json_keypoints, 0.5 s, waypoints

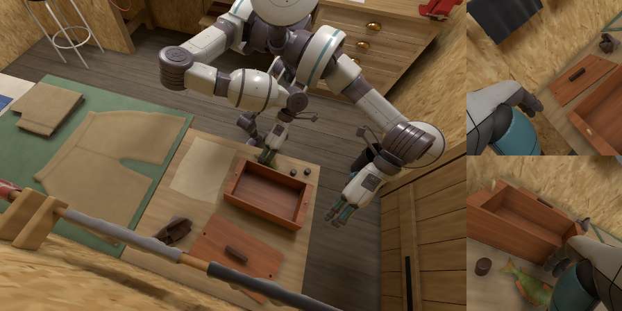R 477 229 855, 0 0 -100, 100 -2 0, 100, tips 21 -3 154, 30 118 155, 6 118 155. L 594 518 1016, 0 0 -100, -100 0 0, 119, tips 21 13 152, 30 -130 154, 6 -130 154. Camera 974 356 1690, -40 -27 -88, -59 81 2
{"right": {"points": [477.8, 229.3, 974.9, 417.3, 230.2, 855.1, 537.5, 228.4, 854.7], "thumb": [21.2, -2.6, 153.6], "index": [29.8, 118.2, 154.9], "middle": [5.5, 117.8, 154.9]}, "left": {"points": [594.1, 518.0, 1135.8, 524.6, 517.9, 1015.8, 663.6, 518.0, 1015.8], "thumb": [21.4, 13.5, 151.9], "index": [29.9, -129.6, 153.6], "middle": [5.8, -130.1, 154.5]}}

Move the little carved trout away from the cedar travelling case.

{"right": {"points": [477.6, 229.4, 939.0, 417.2, 230.3, 819.2, 537.4, 228.6, 818.8], "thumb": [21.3, -2.5, 153.6], "index": [29.9, 117.6, 155.2], "middle": [5.6, 118.0, 154.9]}, "left": {"points": [594.1, 518.0, 1135.7, 524.6, 517.9, 1015.7, 663.6, 517.9, 1015.7]}}
